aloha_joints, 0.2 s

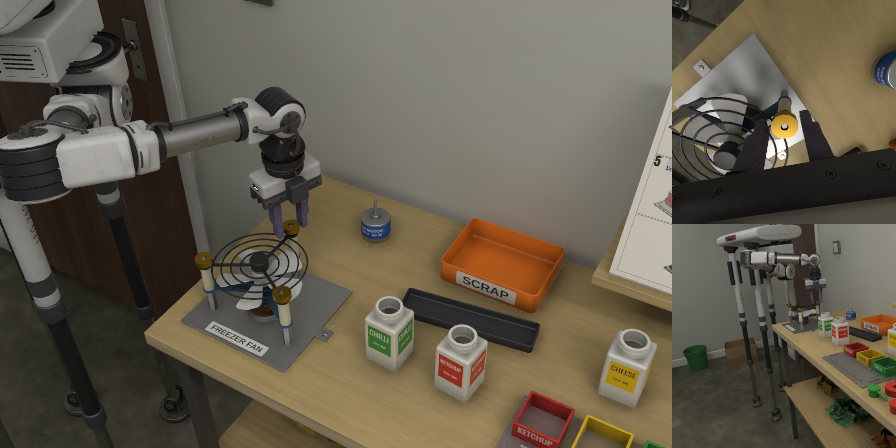R joints 83 108 -87 127 106 -82 89, 600 -115 125, 0 0 -100, 71 70 -1, 37. Torso joints 647. Base. Camera 883 -1124 998, -15 75 -64, 99 16 -5
[1.445, 1.881, -1.515, 2.213, 1.854, -1.436, 1.553, 0.33, 0.647, 0.000, 0.000, 0.000]

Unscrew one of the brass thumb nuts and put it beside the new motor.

[1.446, 1.893, -1.521, 2.213, 1.862, -1.422, 2.028, 0.33, 0.647, 0.000, 0.000, 0.000]
